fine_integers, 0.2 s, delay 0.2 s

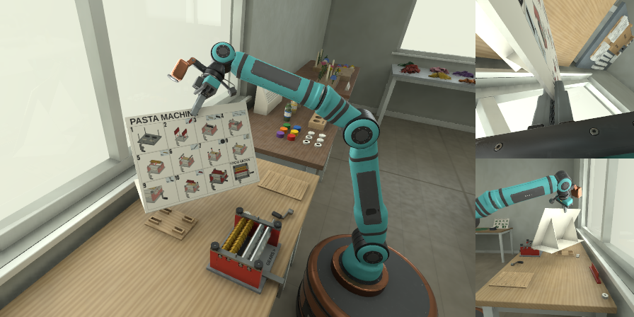R 779 329 381, 8 74 -67, -69 53 49, 3. Base. Camera 302 1057 740, 33 -78 -53, -91 -42 6
77877,32919,38147,-9250,24039,10127,271,0,0,0

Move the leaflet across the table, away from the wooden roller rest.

75537,43687,40464,-6410,24352,9347,0,-3,-7,-3
